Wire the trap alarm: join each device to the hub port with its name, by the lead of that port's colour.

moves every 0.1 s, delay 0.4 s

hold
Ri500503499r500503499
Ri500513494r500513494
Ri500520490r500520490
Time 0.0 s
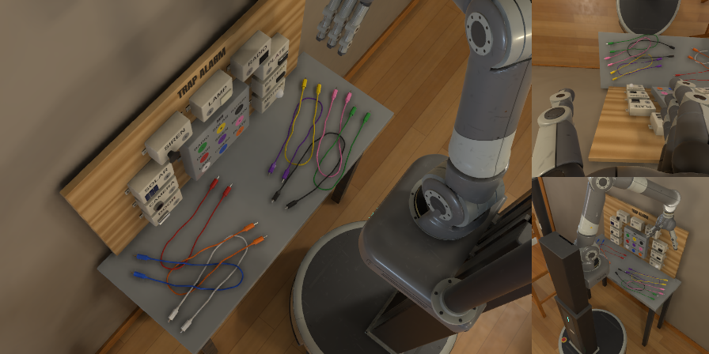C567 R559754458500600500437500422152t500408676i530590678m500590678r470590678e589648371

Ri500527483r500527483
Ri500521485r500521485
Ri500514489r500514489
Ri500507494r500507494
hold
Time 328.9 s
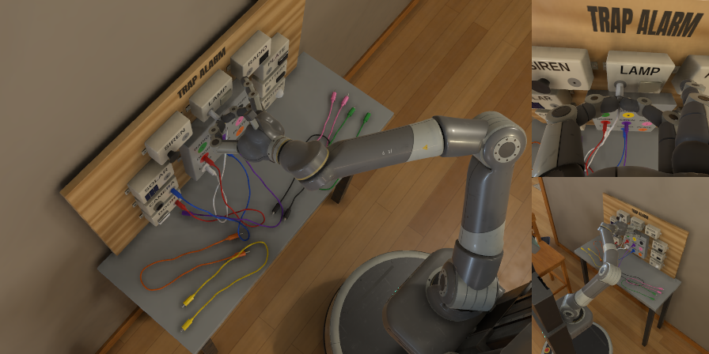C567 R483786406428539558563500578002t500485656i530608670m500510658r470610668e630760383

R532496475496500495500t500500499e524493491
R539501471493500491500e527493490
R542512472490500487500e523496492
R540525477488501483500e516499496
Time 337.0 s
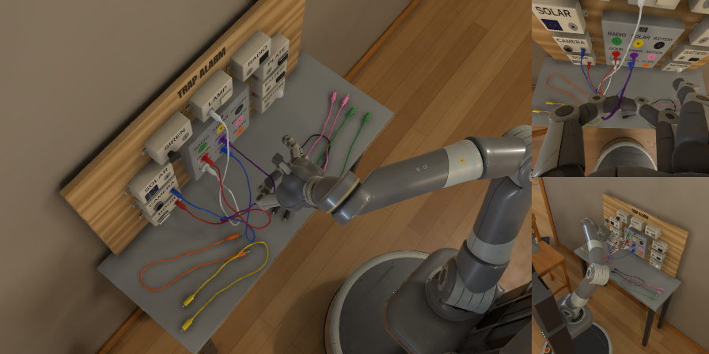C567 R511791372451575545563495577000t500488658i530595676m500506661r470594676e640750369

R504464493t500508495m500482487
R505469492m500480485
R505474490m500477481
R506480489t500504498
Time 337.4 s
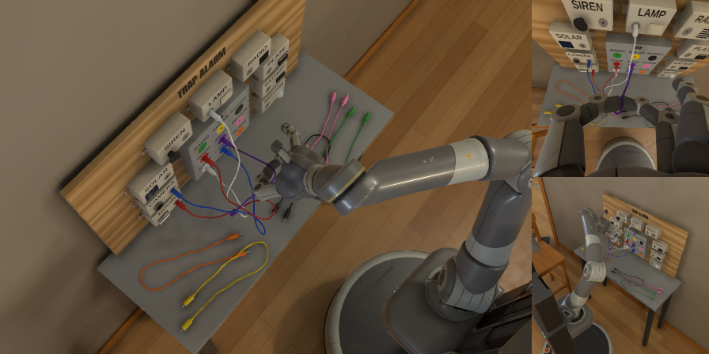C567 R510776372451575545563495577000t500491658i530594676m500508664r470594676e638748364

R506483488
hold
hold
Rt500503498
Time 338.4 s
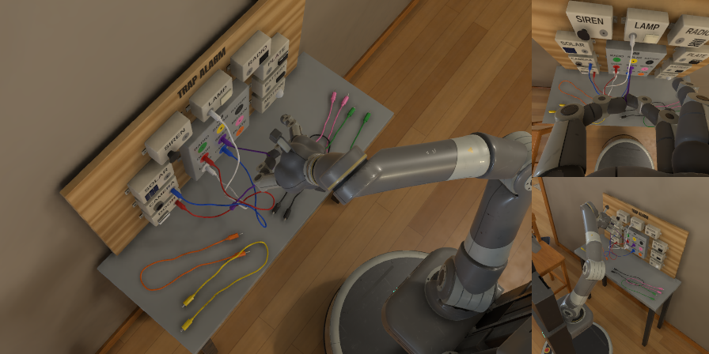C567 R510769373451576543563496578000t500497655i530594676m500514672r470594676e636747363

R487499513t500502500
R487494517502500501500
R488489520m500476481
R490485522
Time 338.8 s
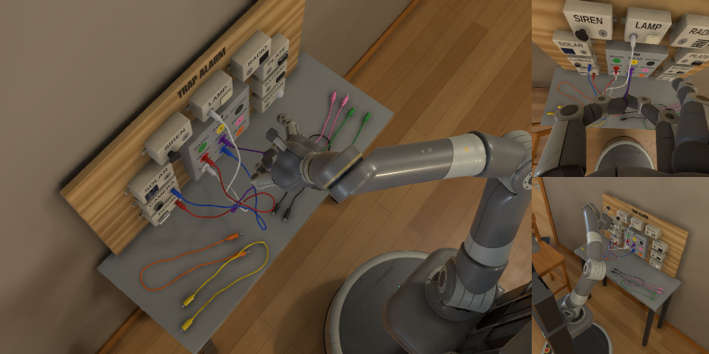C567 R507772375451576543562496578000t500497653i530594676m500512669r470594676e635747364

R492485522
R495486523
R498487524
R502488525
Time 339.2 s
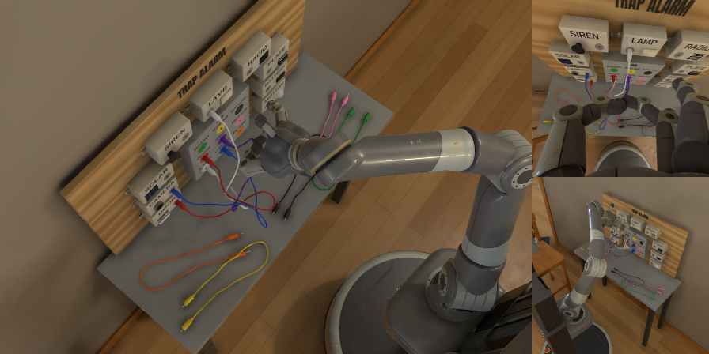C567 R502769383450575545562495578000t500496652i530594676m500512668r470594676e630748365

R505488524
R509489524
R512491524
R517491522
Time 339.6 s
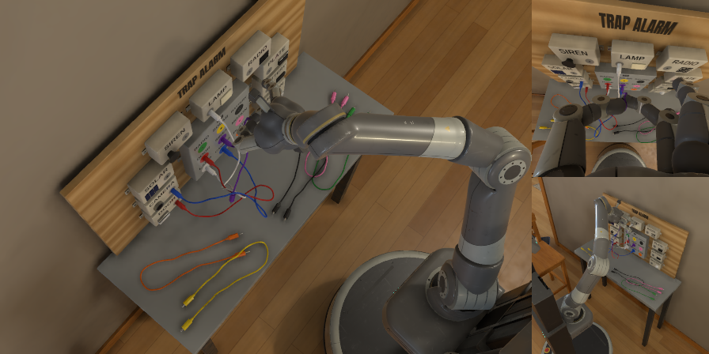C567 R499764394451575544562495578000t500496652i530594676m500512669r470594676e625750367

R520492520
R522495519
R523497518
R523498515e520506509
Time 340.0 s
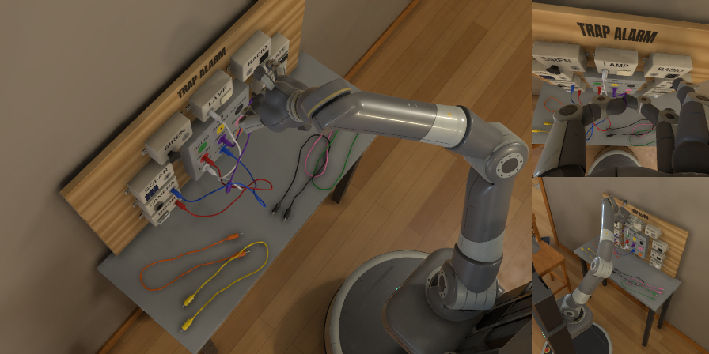C567 R502762405451575544562495578000t500496653i530594676m500512669r470594676e626752371

R522499513e519507509
R519499510e517504505
R515498506e513502501
R510495503e508500499
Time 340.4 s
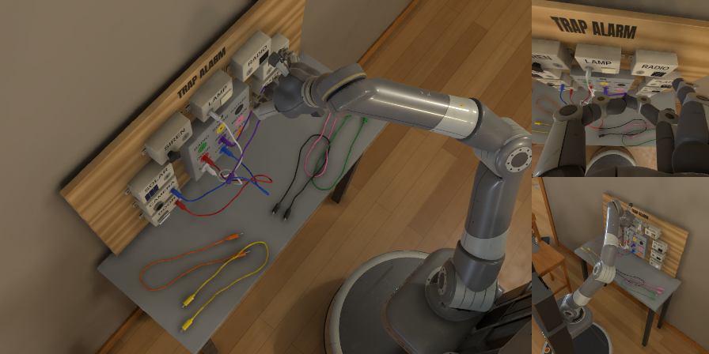C567 R510764413450575544562495578000t500496653i530594676m500511669r470594676e632754375

Re504499498
hold
R505493500
hold
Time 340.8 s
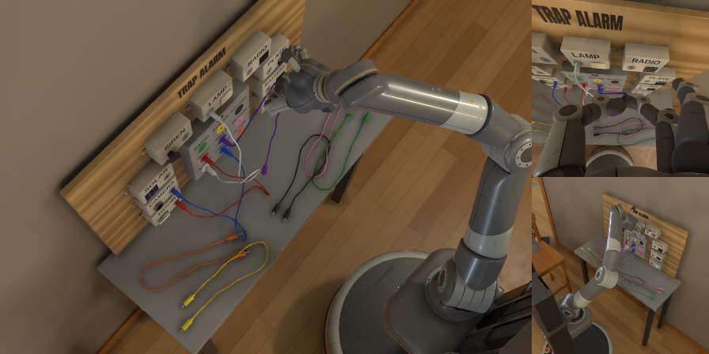C567 R515767417450575544562495579000t500495653i530594676m500511668r470594676e639757379

hold
hold
hold
hold
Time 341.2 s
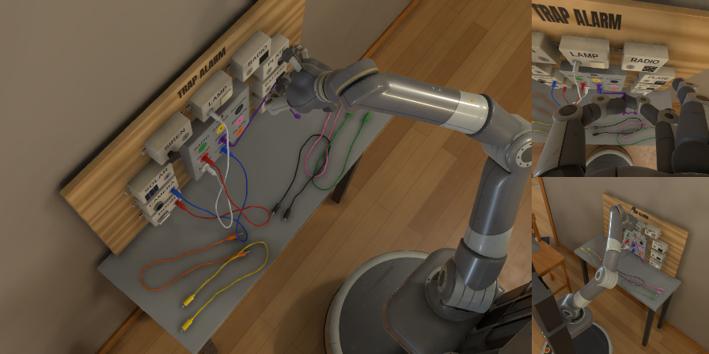C567 R515767417450575544562495578000t500495653i530594676m500510668r470594676e639757379

hold
hold
hold
hold
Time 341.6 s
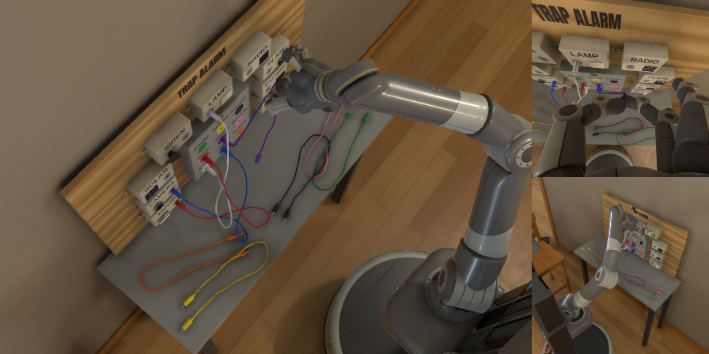C567 R515767417450575544562495578000t500495653i530594676m500510668r470594676e639757379

hold
hold
hold
hold
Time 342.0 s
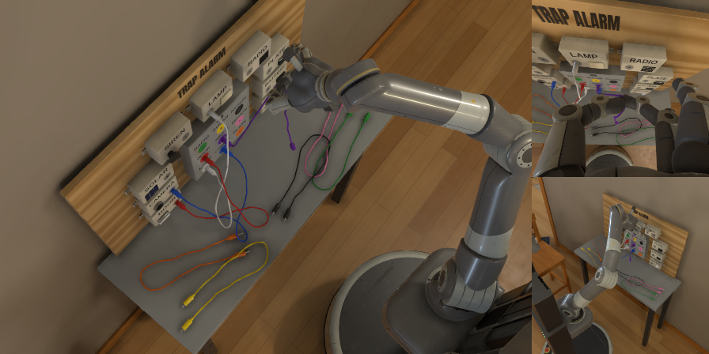C567 R516766417450575545562495578000t500494654i530594676m500510668r470594676e639757379

hold
hold
Rt500506497
hold
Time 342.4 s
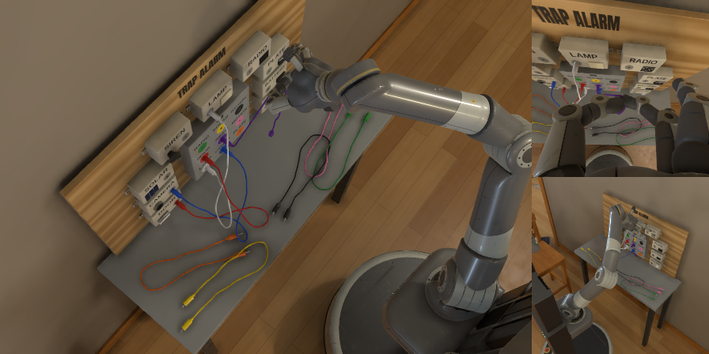C567 R516766417450574545562495578000t500494655i530594676m500510668r470594676e639757379

hold
hold
hold
hold
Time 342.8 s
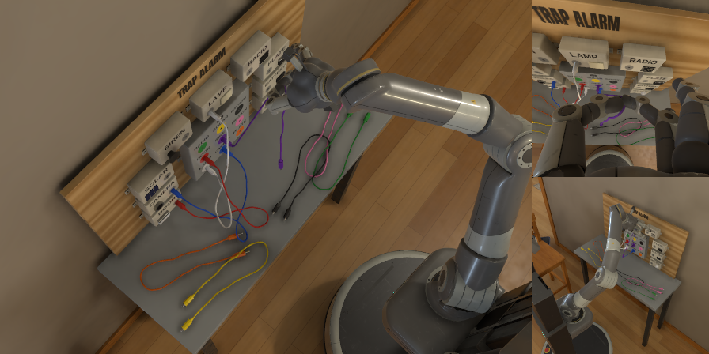C567 R516766417450574545562495578000t500493656i530594676m500509667r470594676e639757379

hold
hold
hold
hold
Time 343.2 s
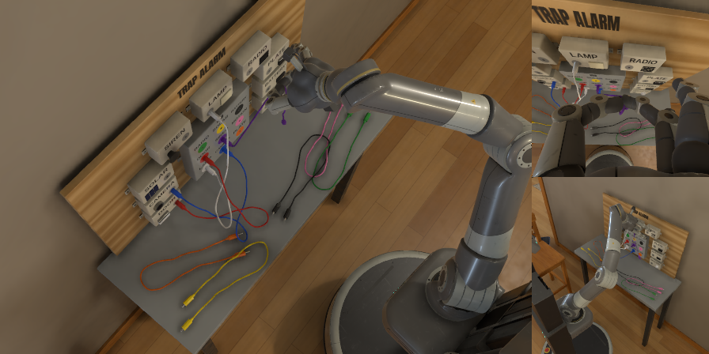C567 R516766417450574545562495578000t500492656i530594676m500509667r470594676e639757379

hold
hold
hold
hold
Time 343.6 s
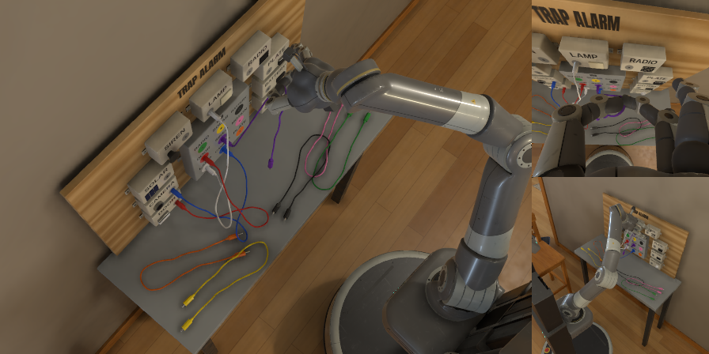C567 R516766417450574545562495578000t500492656i530594676m500509667r470594676e639757379

hold
hold
hold
hold
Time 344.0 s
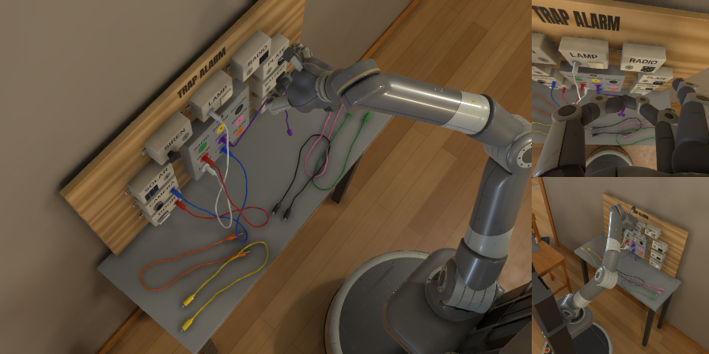C567 R516766417450574545562495578000t500492656i530594676m500509667r470594676e639757379

hold
hold
hold
hold
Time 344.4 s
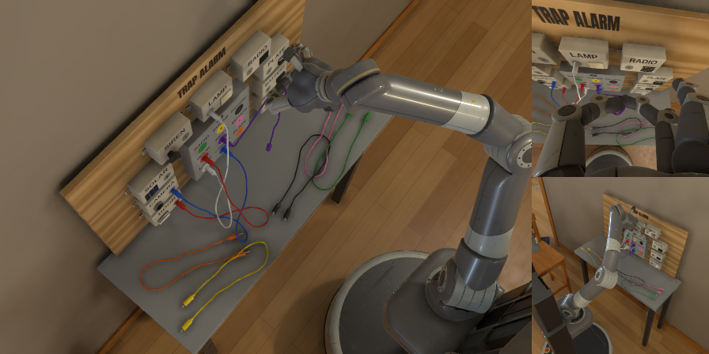C567 R516766417450574545562495578000t500492656i530594676m500509667r470594676e639757379

hold
hold
hold
hold
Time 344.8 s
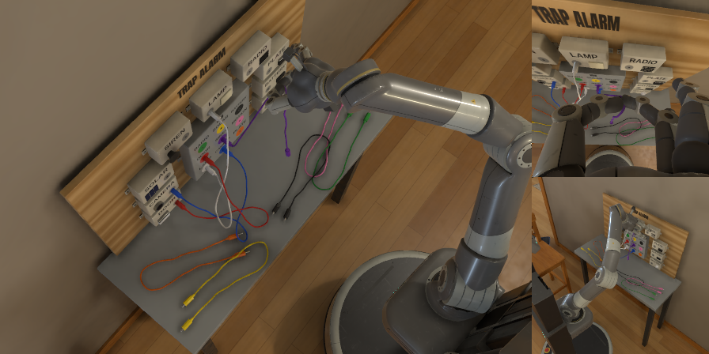C567 R516766417450574545562495578000t500492656i530594676m500509667r470594676e639757379

hold
hold
hold
hold
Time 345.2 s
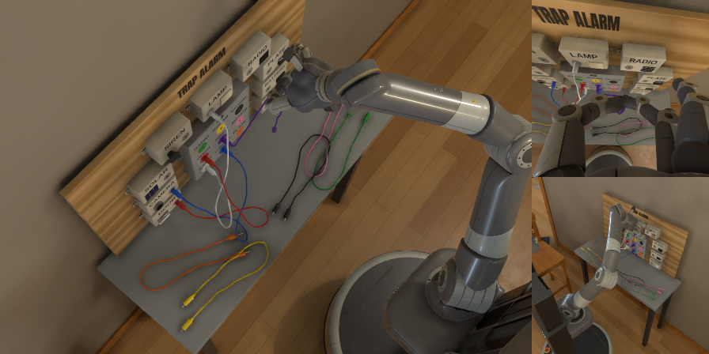C567 R516766417450574545562495578000t500492656i530594676m500509667r470594676e639757379

hold
hold
hold
hold
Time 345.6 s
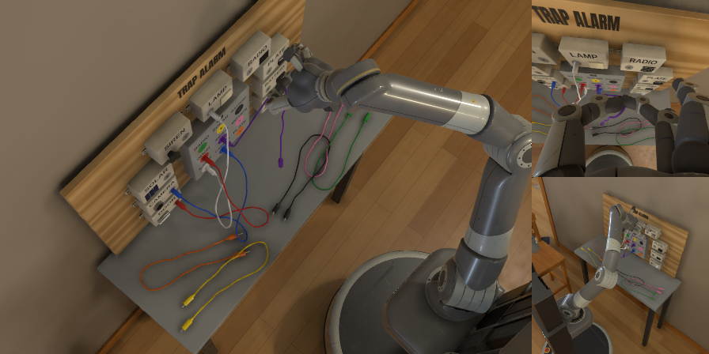C567 R516766417450574545562495578000t500492656i530594676m500509667r470594676e639757379

hold
hold
hold
hold
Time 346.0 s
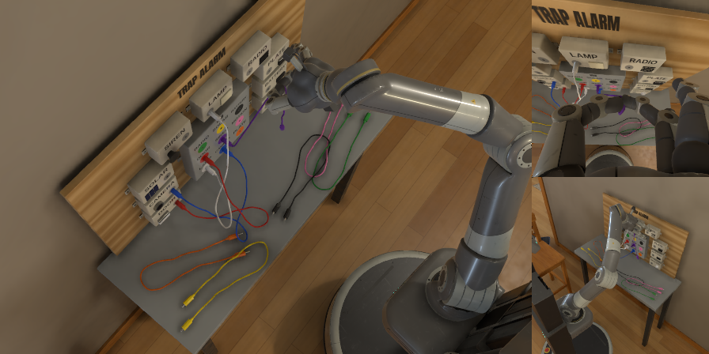C567 R516766417450574545562495578000t500492656i530594676m500509667r470594676e639757379

hold
hold
hold
hold
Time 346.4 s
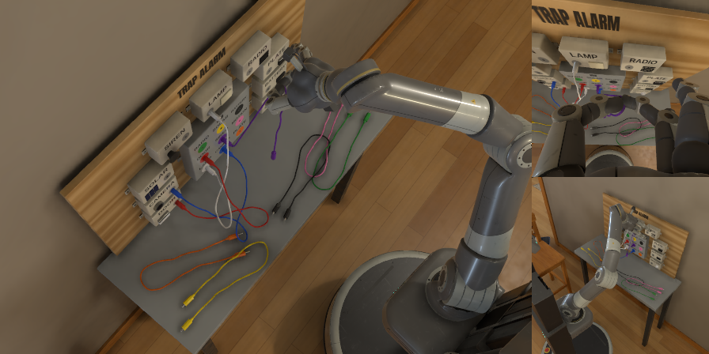C567 R516766417450574545562495578000t500492656i530594676m500509667r470594676e639757379

hold
hold
hold
R504503503
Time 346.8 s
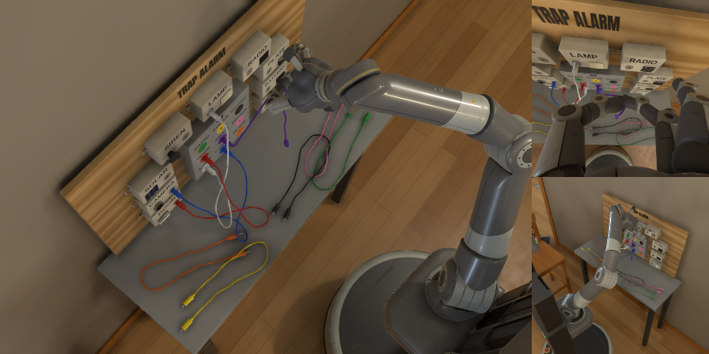C567 R516766417450574545562495578000t500492656i530594676m500509667r470594676e639757379

R506510508500500500500
R509515513
R509519517m500479483
R509522520
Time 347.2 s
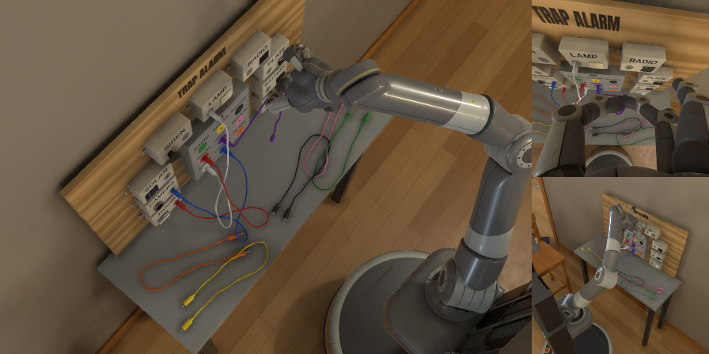C567 R516766417450574545562495578000t500492656i530594676m500509667r470594676e639757379

R509527523
R509525524500501501500
R508521526
R508518526500500500500
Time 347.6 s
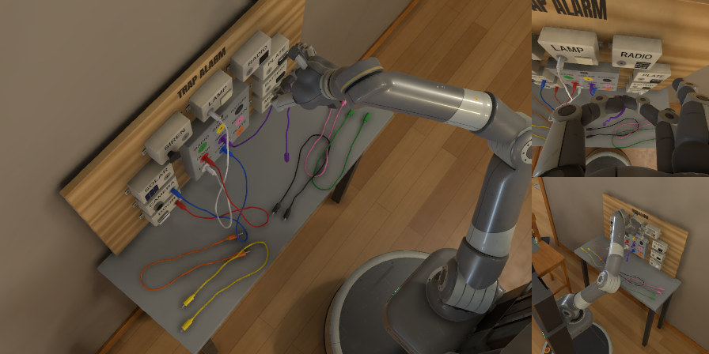C567 R519773423450574545562494578000t500493656i530594676m500509666r470594676e643760382

R507518526
R508521523
R509524519
R509527514
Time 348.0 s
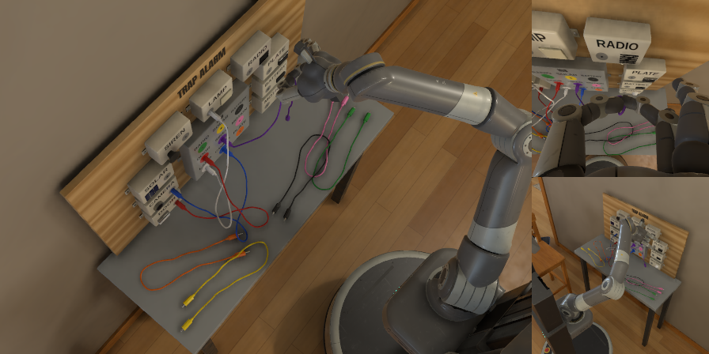C567 R523783434450574545563495578000t500493656i530594676m500509666r470594676e648766388

R508528509e512515509
R505529501e511513507
R502529492e510508503
R501525482e509502499
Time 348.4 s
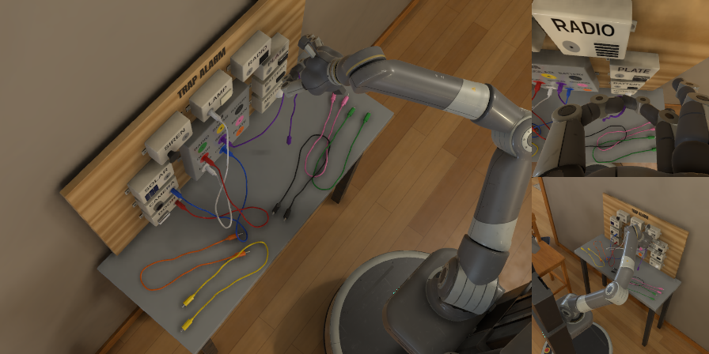C567 R526793444450574545563495578000t500493656i530594676m500509666r470594676e652772393

R501521476e509498496
R501519474e507497495
R500520474
R500520475
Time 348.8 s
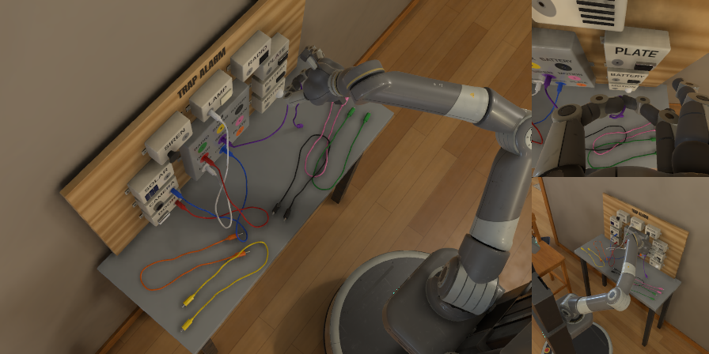C567 R528806443450574545563495578000t500493655i530594676m500509666r470594676e657777396

R499520475499500499500
R499520474
R499520474499500498500
R499520474498500498500e496496498
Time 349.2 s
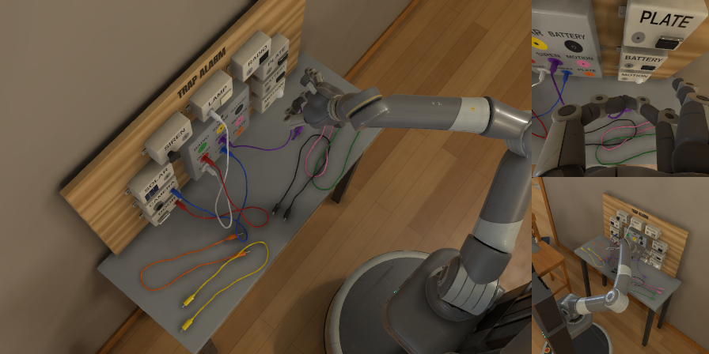C567 R528815432450574545563495578000t500493655i530594676m500509666r470594676e661776394

R498520474
R499520475499500499500
R499520475499500498500
R498521476498499498500
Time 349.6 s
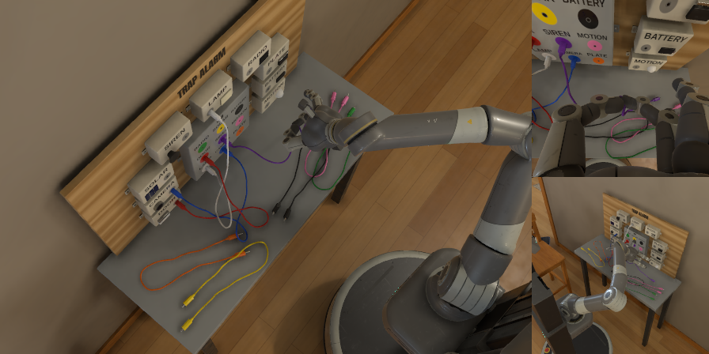C567 R528824420452575545563494577000t500493655i530594676m500509666r470594676e661773391

R498522476498499498500
R498522476498500498500e488495499
R498521475498500498500e487495499
R499521475498500498500e486494498
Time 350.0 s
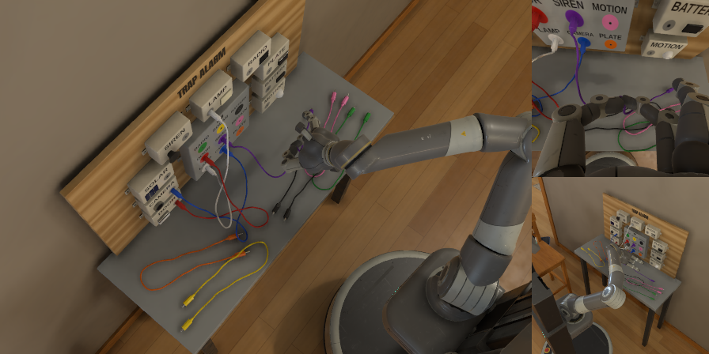C567 R528833409453577544563494577000t500493655i530594676m500509666r470594676e658771390

R499521475498500498500e485493497
R498520475498500498500e483493497
R498519474498500497500e482493496
R498518473
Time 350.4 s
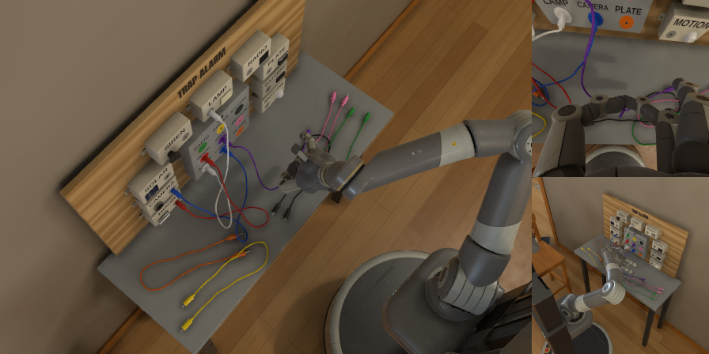C567 R527843398455579541563495578000t500493655i530594676m500509666r470594676e654768389

R499518474498500498500
R499516475498500498500
R499514477498500498500
R499511481498500498500
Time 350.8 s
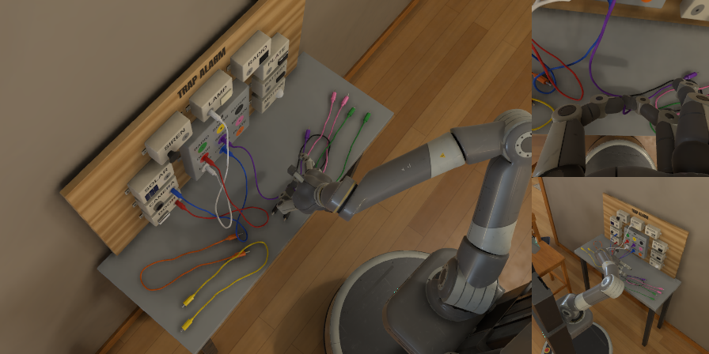C567 R526852387458582539563495578000t500493655i530594676m500509666r470594676e646765387

R500508487
R500504494
hold
hold
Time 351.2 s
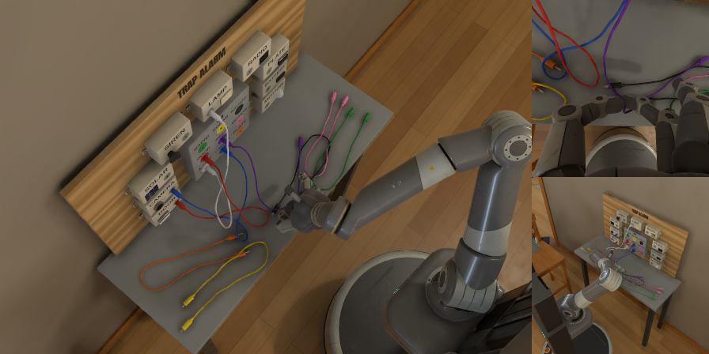C567 R526859376460584538563495578000t500493655i530594676m500509666r470594676e638761384

R500491505e506503504
R499482511501500502500
R499475518502499503500
R497470522503499504500
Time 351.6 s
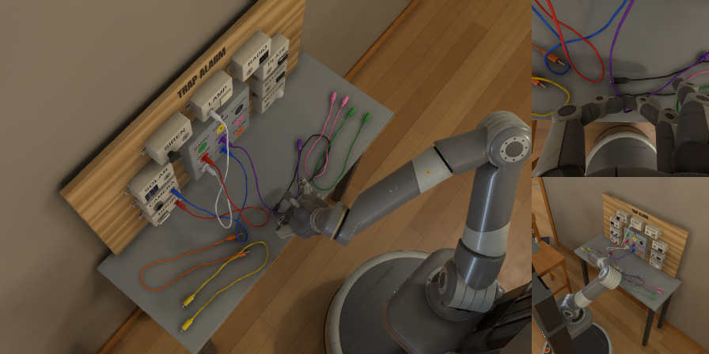C567 R526860374461584537563495578000t500493655i530594676m500509666r470594676e636760383

R497466526503500504500e521506503
R496466528504500504500e519507504
R495467529504500504500e515507504
R494467530503500504500
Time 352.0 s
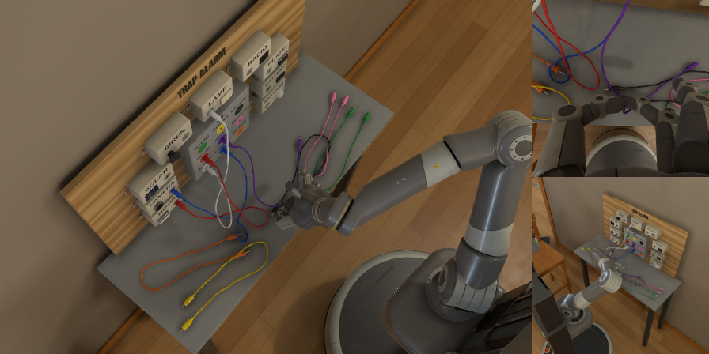C567 R525852380458582538562495578000t500493655i530594676m500509666r470594676e641761384

R494468530503500504500
R493469531503500504500
R492470531503500503500
R492470531503500503500e502507507
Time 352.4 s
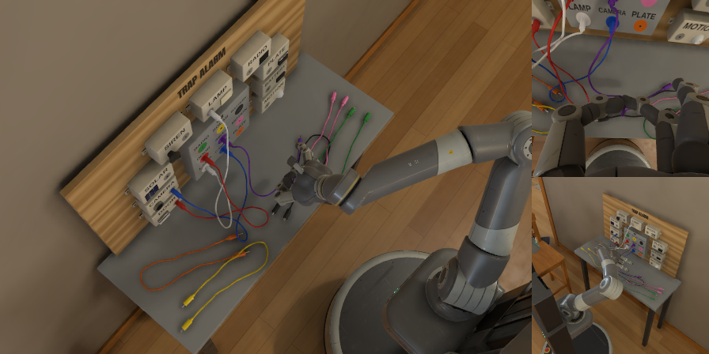C567 R523837392453578542562495578000t500493655i530594676m500509666r470594676e649764386

R491470530503500504500e500508508
R489469530503500504500e497506507
R488469530504500504500e495505506
R488470530504500504500
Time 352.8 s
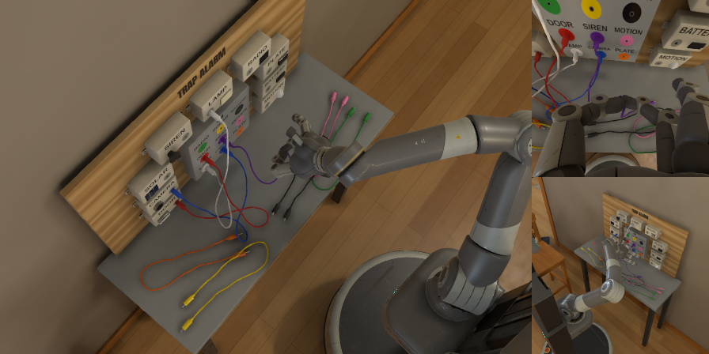C567 R520823406450574545562495578000t500493655i530594676m500509666r470594676e653767388

R488472528503500503500
R488474524502500503500
R491479519502500503500
R494485514502500502500
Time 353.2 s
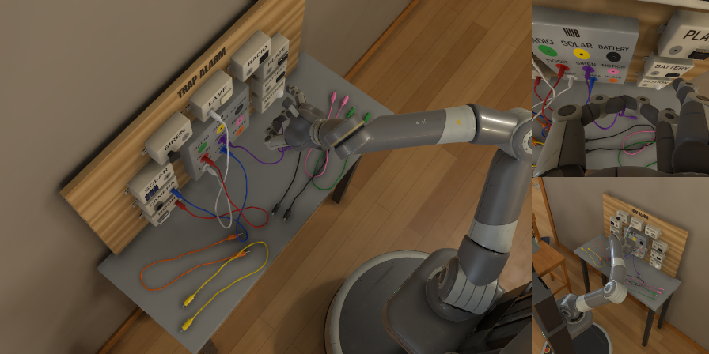C567 R515809419446569548562495578000t500493655i530594676m500509666r470594676e651770391

R496493507
R498498501501500501500
hold
hold
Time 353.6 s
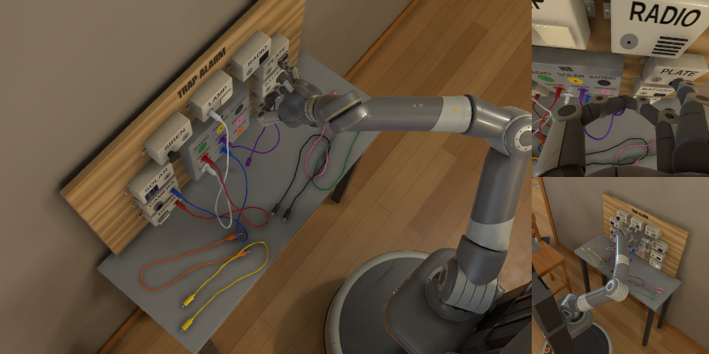C567 R510799429443566550562495578000t500493655i530594676m500509666r470594676e647771393

hold
hold
hold
hold
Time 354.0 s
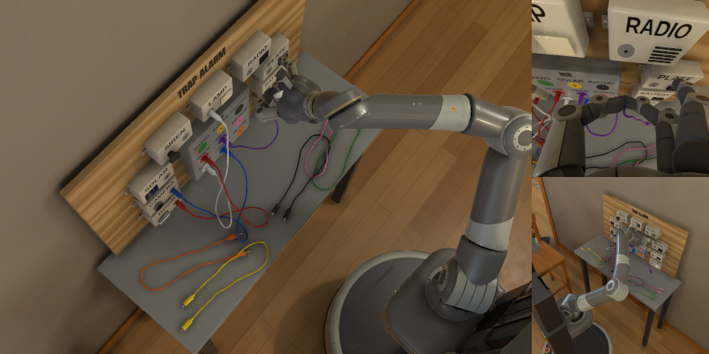C567 R510798430442565550562495578000t500493655i530594676m500509666r470594676e646771393

hold
hold
hold
hold
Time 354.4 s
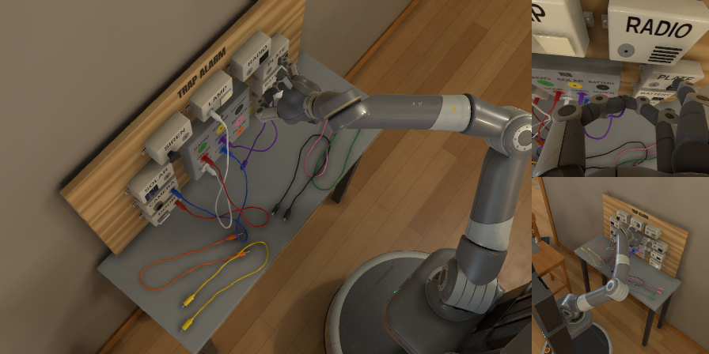C567 R510798430442564550562495578000t500493655i530594676m500509666r470594676e647771393

hold
hold
hold
hold
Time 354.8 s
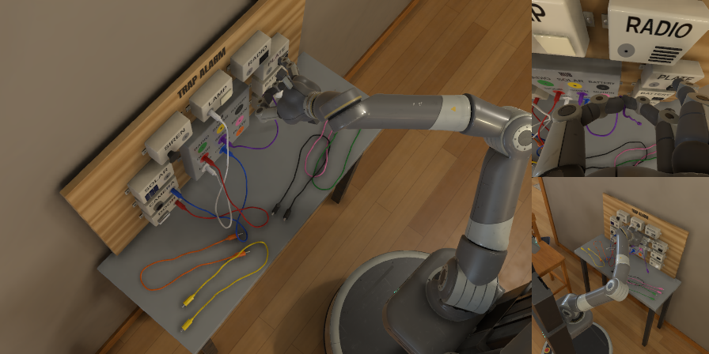C567 R510798430442564550562495578000t500493655i530594676m500509666r470594676e647771393

hold
hold
hold
hold
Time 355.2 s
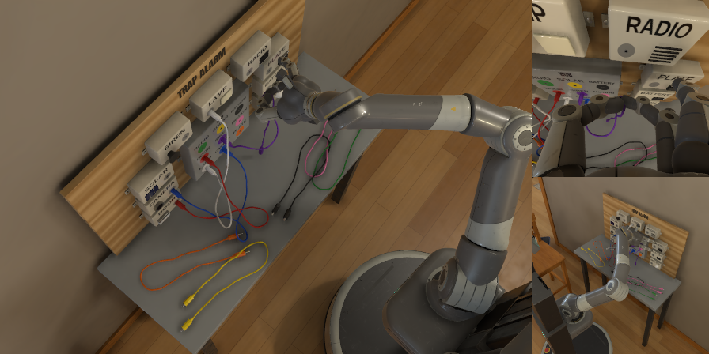C567 R510798430442564550562495578000t500493655i530594676m500509666r470594676e647771393

hold
hold
hold
hold
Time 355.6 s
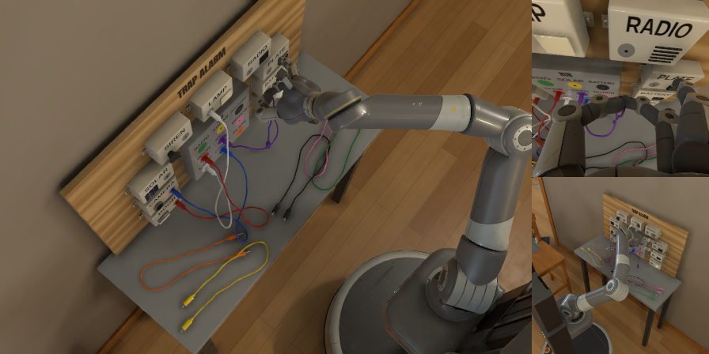C567 R510798430442564550562495578000t500493655i530594676m500509666r470594676e647771393

hold
hold
hold
hold
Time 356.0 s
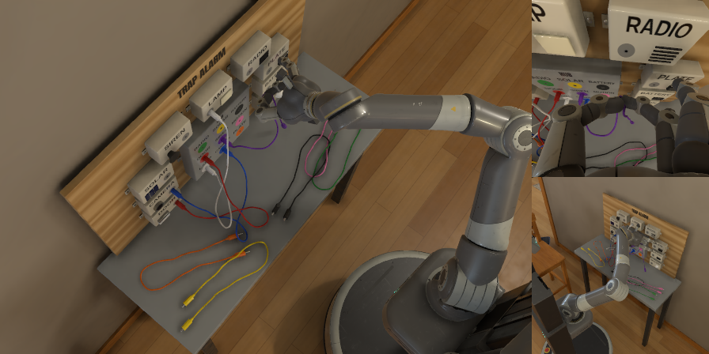C567 R510798430442564550562495578000t500493655i530594676m500509666r470594676e647771393

hold
hold
hold
hold
